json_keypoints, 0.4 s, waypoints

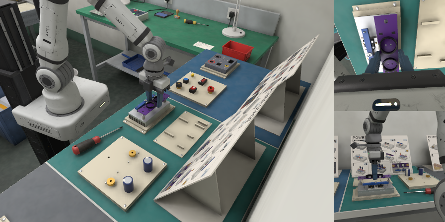R 470 66 81, -1 0 -100, 97 -24 0, 39. Camera 790 -610 671, -28 71 -65, 92 39 3
{"arm": {"points": [471.1, 66.7, 201.4, 441.8, 73.6, 81.6, 499.2, 59.3, 81.3]}}

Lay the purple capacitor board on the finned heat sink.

{"arm": {"points": [471.2, 67.0, 198.0, 444.9, 73.2, 78.1, 496.5, 60.3, 77.9]}}
